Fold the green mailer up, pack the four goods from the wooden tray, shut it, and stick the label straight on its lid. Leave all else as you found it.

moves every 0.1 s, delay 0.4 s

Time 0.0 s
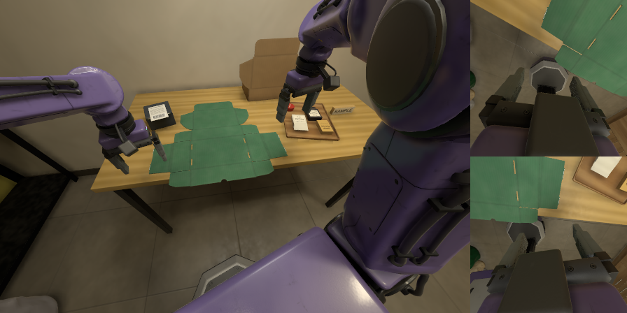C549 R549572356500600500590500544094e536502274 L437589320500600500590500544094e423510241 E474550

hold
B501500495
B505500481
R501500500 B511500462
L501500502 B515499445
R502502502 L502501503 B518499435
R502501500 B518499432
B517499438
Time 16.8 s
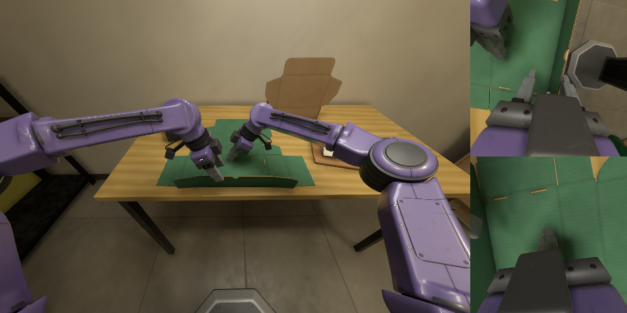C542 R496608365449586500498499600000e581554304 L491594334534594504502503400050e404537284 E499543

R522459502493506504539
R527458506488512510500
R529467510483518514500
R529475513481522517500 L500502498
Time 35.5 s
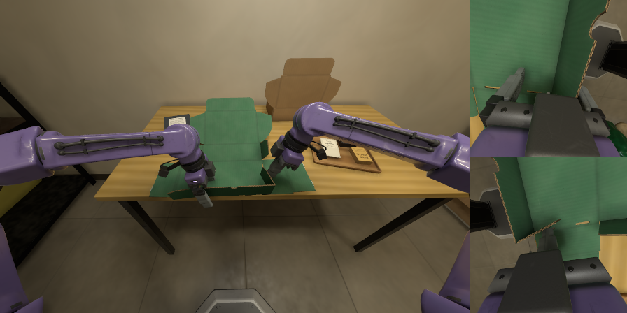C542 R530598335466594499496500600000e613547283 L482609326521598499502499400093e401539283 E499543

R496503496
R509496515
R527492529
R544493532
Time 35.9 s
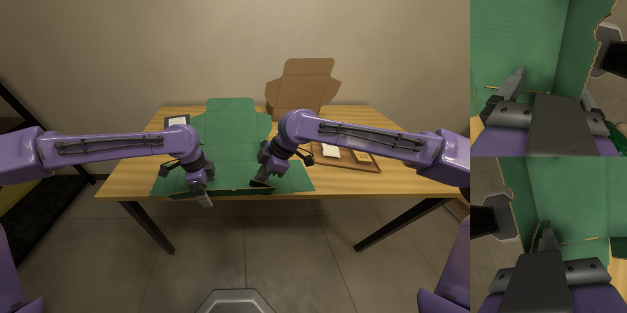C542 R520600329466594499496500600000e610545285 L482609326521598499502499400093e401539283 E499543

R556498522
R561506510500500499500e531518475 L499510500
R558521499500500494500e529519476 L497503500
R552534495500500489500 L495495500497499499500
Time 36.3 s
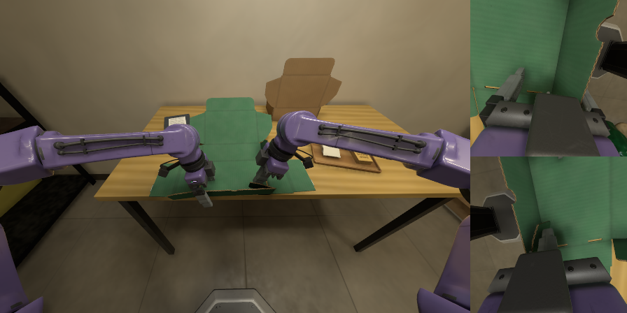C542 R521599330466594499496499600000e610545285 L482609326521598499502499400093e401538283 E499543

R542533495500500489500 L503482494503499495500
R533523497 L514469487512498491500
R527511498 L523461481517499489500e484490477
R525504499 L525463480518500489500
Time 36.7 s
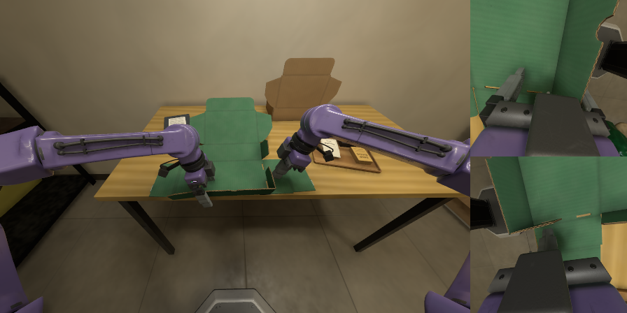C542 R539600335467594499496499600000e619550279 L482609326521598499501498400094e400539283 E499543

R518502500 L518475486513500492500
hold
hold
hold
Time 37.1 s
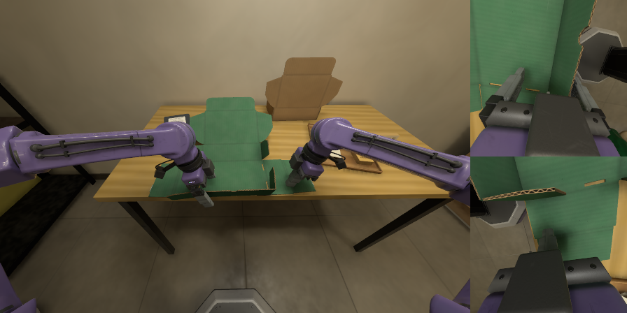C542 R551608333475597499496500600000e624554273 L484602323527596507503506400094e397536277 E499543

hold
hold
hold
hold
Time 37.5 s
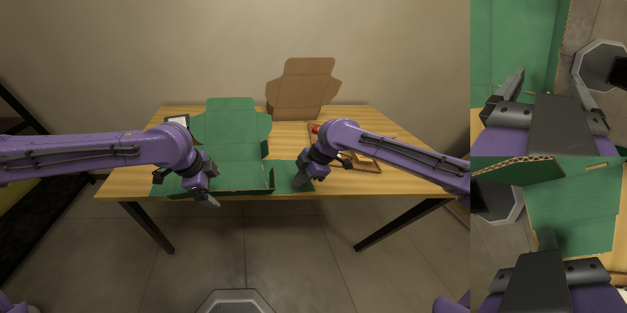C542 R555608333476597499496500600000e625555271 L489596319534593518504517402094e395535274 E499543

R500499499
R500498498
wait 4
R507500502 L500500500500500500460
R514500504500499500500 L500500500499500500460
